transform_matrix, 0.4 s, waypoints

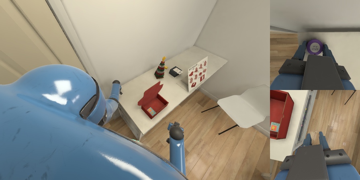R 438 -92 159, 54 -5 -84, 13 -98 14, 30. L 480 611 19, 15 31 -94, 89 -45 0, 58. Base. Camera 89 44 912, 48 36 -80, 60 -80 0
right matrix: 0.833 0.131 0.537 0.438 0.184 -0.982 -0.046 -0.092 0.521 0.137 -0.842 0.159; gripper: 0.030
left matrix: 0.423 0.893 0.154 0.480 0.840 -0.450 0.305 0.611 0.342 0.000 -0.940 0.019; gripper: 0.058
base: 0.000 0.000 0.000

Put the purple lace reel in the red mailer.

left matrix: 0.422 0.893 0.155 0.480 0.839 -0.450 0.305 0.612 0.343 0.001 -0.939 0.019; gripper: 0.051
